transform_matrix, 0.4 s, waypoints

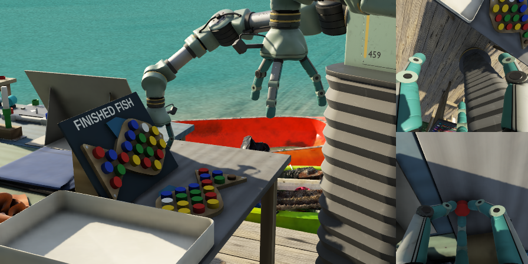R 343 -691 26, 0 0 -100, 21 98 0, 25, tips 0 -20 146, 18 10 146, -17 9 146. L 453 -7 340, 0 0 -100, 0 -100 0, 142, tips 0 82 147, 71 -41 147, -71 -41 147. Base. Camera 1198 739 601, -56 -78 -30, -81 58 -1
right matrix: -0.977 0.214 0.001 0.343 0.214 0.977 0.000 -0.691 -0.001 0.000 -1.000 0.026; gripper: 0.025; thumb: 0.000 -0.020 0.146; index: 0.018 0.010 0.146; middle: -0.017 0.009 0.146
left matrix: 1.000 0.000 -0.002 0.453 0.000 -1.000 0.002 -0.007 -0.002 -0.002 -1.000 0.340; gripper: 0.142; thumb: 0.000 0.082 0.147; index: 0.071 -0.041 0.147; middle: -0.071 -0.041 0.147
base: 0.000 0.000 0.000

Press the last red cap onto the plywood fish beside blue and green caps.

right matrix: -0.977 0.215 0.001 0.289 0.215 0.977 0.000 -0.646 -0.001 0.000 -1.000 0.051; gripper: 0.008; thumb: 0.000 0.004 0.133; index: -0.010 -0.006 0.127; middle: 0.013 -0.007 0.126
left matrix: 1.000 0.000 -0.001 0.452 0.000 -1.000 0.001 -0.007 -0.001 -0.001 -1.000 0.340
